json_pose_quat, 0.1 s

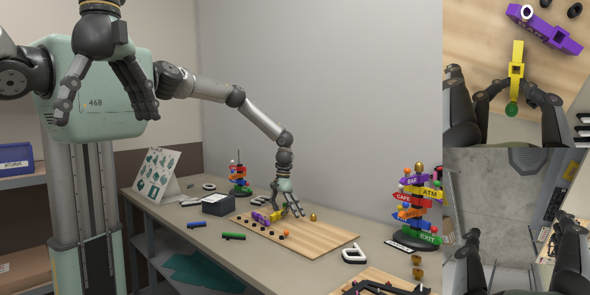R 444 -195 486, 0 0 -100, 0 100 0, 126, tips 0 -75 145, 23 74 147, 0 74 147, -23 74 147. L 312 630 40, -2 -17 -98, -100 8 1, 8, tips 0 12 144, 23 -94 137, 0 -14 146, -23 -96 135. Base. Camera 880 -448 485, -63 77 -13, 78 63 -4
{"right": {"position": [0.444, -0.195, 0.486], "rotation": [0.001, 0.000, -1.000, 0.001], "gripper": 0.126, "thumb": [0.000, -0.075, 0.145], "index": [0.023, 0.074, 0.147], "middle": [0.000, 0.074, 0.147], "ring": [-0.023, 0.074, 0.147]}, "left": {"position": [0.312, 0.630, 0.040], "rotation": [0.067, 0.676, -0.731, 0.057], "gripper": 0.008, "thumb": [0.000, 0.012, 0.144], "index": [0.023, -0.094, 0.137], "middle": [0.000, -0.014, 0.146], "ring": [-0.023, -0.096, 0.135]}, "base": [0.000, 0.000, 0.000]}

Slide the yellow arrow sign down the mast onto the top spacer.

{"right": {"rotation": [0.000, 0.000, -1.000, 0.000]}, "left": {"position": [0.311, 0.630, 0.063], "gripper": 0.000, "thumb": [0.000, -0.019, 0.124], "index": [0.023, -0.091, 0.139], "middle": [0.000, 0.033, 0.111], "ring": [-0.023, -0.089, 0.140]}}
